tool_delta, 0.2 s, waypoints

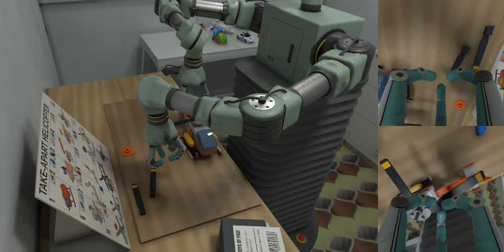R 12 538 895, -4 100 6, 58 -3 81, 13, tips 0 -18 133, 9 5 130, -13 8 133. L -63 598 651, 9 100 0, -55 5 -84, 22, tips 0 19 133, 16 -9 132, -17 -9 132. Base. Camera 686, 1 58 81, 100 -2 0

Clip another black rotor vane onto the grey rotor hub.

R466493508498500519487t500504497i500500500m503495497 L503526507503497456501t500500500i500500500m500500500 B500500500
